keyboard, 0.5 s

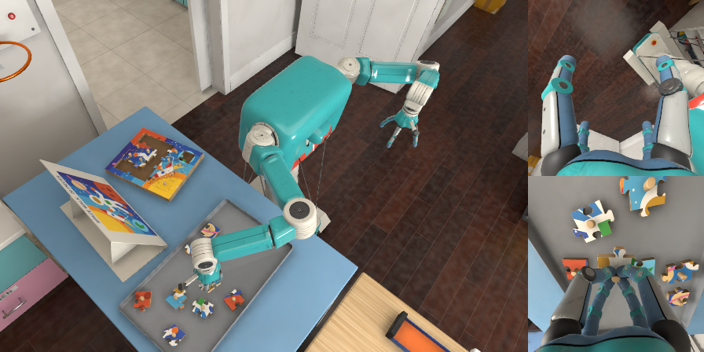R -121 1192 420, 0 100 0, 5 0 100, 8, tips 0 -10 123, 10 0 123, 0 11 123, -11 0 123. L 575 1066 966, 0 100 0, -65 0 -76, 126, tips 0 73 123, 73 0 123, 0 -73 123, -73 0 123. Base. Camera 1277, 4 82 58, 100 -5 0

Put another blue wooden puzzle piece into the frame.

R> a56 r2 w127 e16 x8 thumb 0 2 -1 index -3 0 -1 middle 0 -3 -1 ring 3 0 -1
